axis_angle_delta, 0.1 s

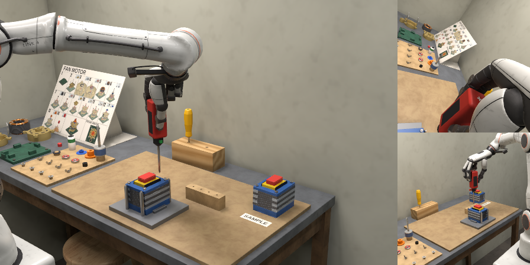R 537 -139 1084, 13 20 -97, 54 81 24, 38, tips 23 36 176, 33 93 178, 7 98 177, -14 61 80, -31 59 72. Base. Camera -407 -1050 1496, 73 59 -33, 62 -78 -2

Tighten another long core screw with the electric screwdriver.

position: 0.0 -2.1 -0.5; rotation: -0.12 -0.06 -0.99 5.0; gripper: 2.2; thumb: 0.1 4.7 -1.9; index: -0.3 -2.6 -0.9; middle: 0.0 -1.8 -0.7; ring: 0.0 0.0 0.0; little: 0.1 0.0 0.1
base: 0.0 0.0 0.0
